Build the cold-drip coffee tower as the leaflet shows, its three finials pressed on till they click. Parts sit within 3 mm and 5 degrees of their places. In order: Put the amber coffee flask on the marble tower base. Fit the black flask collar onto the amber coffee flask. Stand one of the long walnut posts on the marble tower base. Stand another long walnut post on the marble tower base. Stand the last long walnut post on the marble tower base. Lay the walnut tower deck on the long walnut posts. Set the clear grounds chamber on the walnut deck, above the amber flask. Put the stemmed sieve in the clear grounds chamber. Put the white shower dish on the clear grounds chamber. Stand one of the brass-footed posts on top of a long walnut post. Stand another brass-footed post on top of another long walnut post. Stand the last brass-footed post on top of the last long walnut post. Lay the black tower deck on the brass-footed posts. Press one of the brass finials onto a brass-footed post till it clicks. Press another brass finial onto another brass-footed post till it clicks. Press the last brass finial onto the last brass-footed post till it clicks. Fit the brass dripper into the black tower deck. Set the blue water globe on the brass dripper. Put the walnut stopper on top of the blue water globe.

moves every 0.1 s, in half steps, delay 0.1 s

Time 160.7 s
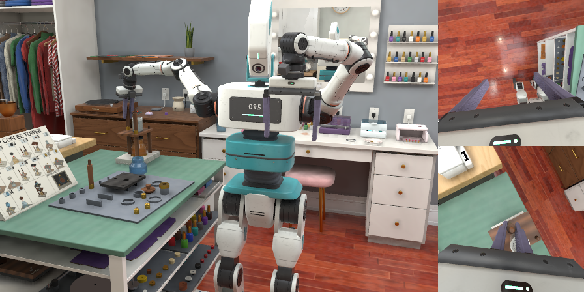C515 R375610805483596524582500558021e454542755 L551577550500600500405500532128e610522595

hold
hold
hold
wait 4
R500484500500500500508
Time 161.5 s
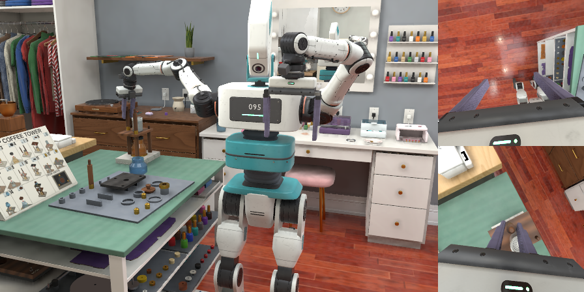C515 R375610805483596524582500558032e454542755 L552577550500600500405500532128e610522595

R500464500
R502440499
R500424500
R499424498
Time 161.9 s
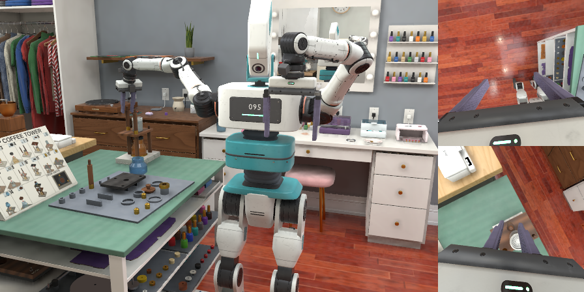C515 R376600805483596524582500558040e454540754 L552577550500600500405500532128e610522595

R495436493
R483458474500502500500
R468478452e480478473
R456496428500504500500e481476470
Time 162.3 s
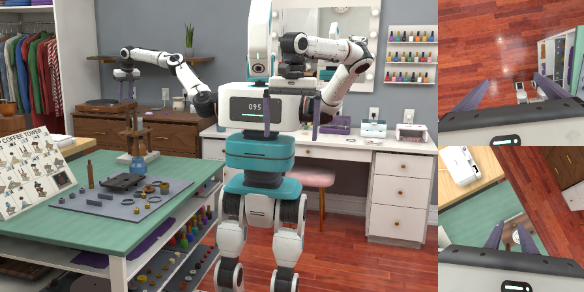C515 R373588801483596524582500557040e450537749 L552577550500600500405500532128e610522595

R451508413e482478472
R451514407500504500500
R456518405500504500500
R460522404498504501500
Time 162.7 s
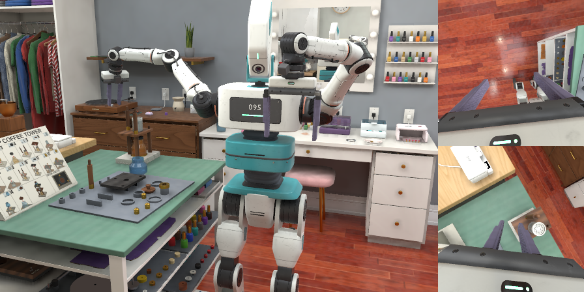C515 R364589784484596525584500555040e445531743 L551577550500600500405500532128e610522595

R464522402498504501500
R468524401500504500500e480482467
R472526402500504500500e479484465
R478528400498504501500e480488467
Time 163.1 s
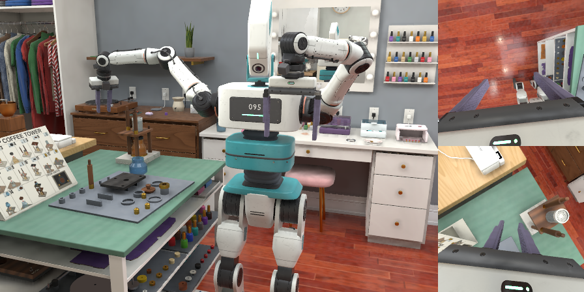C515 R355595759485595526586499551040e441528736 L551577550500600500405500532128e610522595

R482530400498504501500e479490465
R486530399498504501500e479492465
R488532398498504501500e479494465
R493534401e479494463
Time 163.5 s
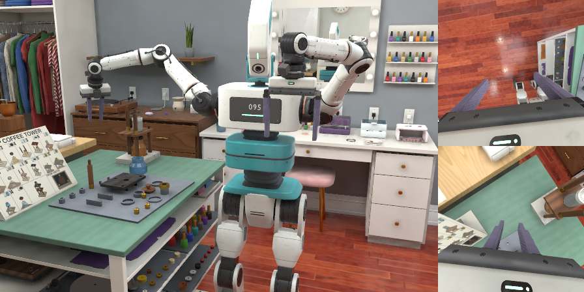C515 R352601737486595526588500548040e436525728 L552577550500600500405500532128e610522595

R498536401498504501500
R504536401498504501500
R506538401500504500500
R511540403500504500500
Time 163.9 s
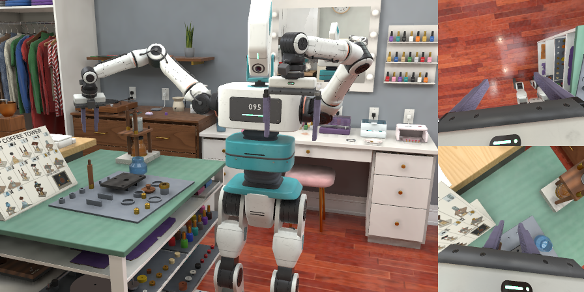C515 R352609715487595527589500545040e431525719 L551577550500600500405500532128e610522595

R513544404498504501500
R517546409498504501500e480504456
R518548418
R518544435497502499500
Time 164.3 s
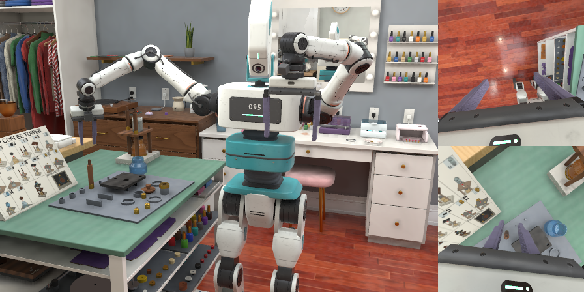C515 R356620694487595528591500542040e426526709 L552577550500600500405500532128e610522595

R513540453
R508532474498502501500
R503522490
R501510497
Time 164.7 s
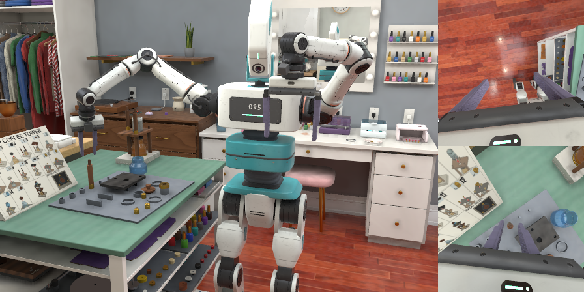C515 R358628685488595527591500541040e423528703 L551577550500600500405500532128e610522595

hold
hold
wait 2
R501518502
R499538503
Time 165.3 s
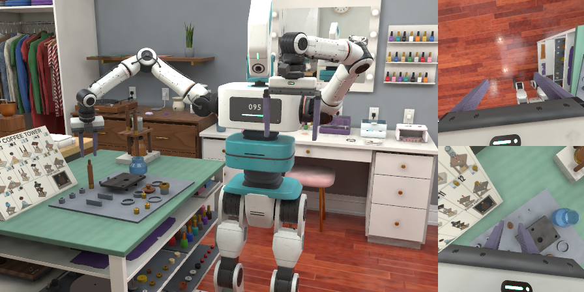C515 R358628685488596527591500541040e422529703 L551577550500600500405500532128e610522595

R498556501
R499564498e480526486
R502562499
R500550500
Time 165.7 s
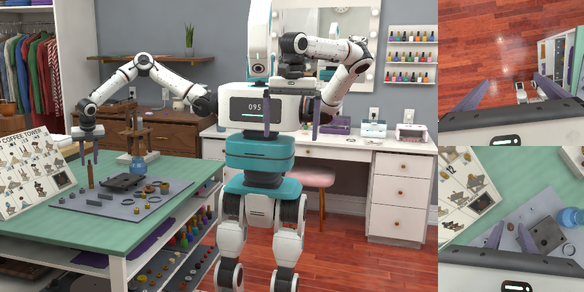C515 R358640685488596527591500541040e419534702 L551577550500600500405500532128e610522595

R500536500
R500524500
R500512500
hold
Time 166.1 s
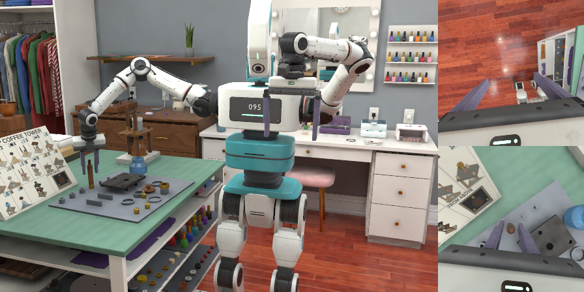C515 R358649685488596527591500541040e416538701 L551577550500600500405500532128e610522595

hold
R500500500500500500473
hold
hold
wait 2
